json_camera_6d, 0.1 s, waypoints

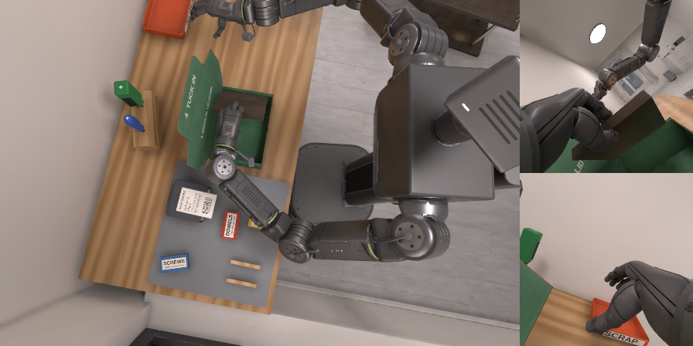R -166 -440 902, -60 20 77, -76 -43 -49, 68, tips 13 -1 104, 18 80 106, 4 80 106, -11 80 102, -23 78 91. L -61 -186 890, 11 -58 81, -13 80 59, 10, tips 13 -21 104, 19 -43 105, 4 -43 104, -9 -36 47, -18 -35 43. Base. Camera 1865, 2 -13 -99
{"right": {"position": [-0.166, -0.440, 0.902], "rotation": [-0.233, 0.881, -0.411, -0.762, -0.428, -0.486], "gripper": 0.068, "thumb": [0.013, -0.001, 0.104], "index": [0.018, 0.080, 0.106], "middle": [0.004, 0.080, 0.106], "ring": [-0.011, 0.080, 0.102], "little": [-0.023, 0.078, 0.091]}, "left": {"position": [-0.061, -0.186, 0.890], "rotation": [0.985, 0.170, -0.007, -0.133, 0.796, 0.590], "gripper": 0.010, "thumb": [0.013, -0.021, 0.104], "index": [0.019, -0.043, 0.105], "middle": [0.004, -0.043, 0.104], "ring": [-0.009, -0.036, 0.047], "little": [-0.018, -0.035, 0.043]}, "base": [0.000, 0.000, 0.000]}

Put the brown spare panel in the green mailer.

{"right": {"position": [-0.166, -0.440, 0.902], "rotation": [-0.233, 0.882, -0.409, -0.762, -0.427, -0.486], "gripper": 0.068, "thumb": [0.013, -0.001, 0.104], "index": [0.018, 0.080, 0.106], "middle": [0.004, 0.079, 0.106], "ring": [-0.011, 0.080, 0.102], "little": [-0.024, 0.081, 0.089]}, "left": {"position": [-0.066, -0.179, 0.917], "rotation": [0.986, 0.167, -0.005, -0.132, 0.795, 0.592], "gripper": 0.000, "thumb": [0.019, -0.058, 0.085], "index": [0.014, -0.020, 0.090], "middle": [0.004, -0.029, 0.095], "ring": [-0.009, -0.035, 0.047], "little": [-0.018, -0.034, 0.043]}, "base": [0.000, 0.000, 0.000]}
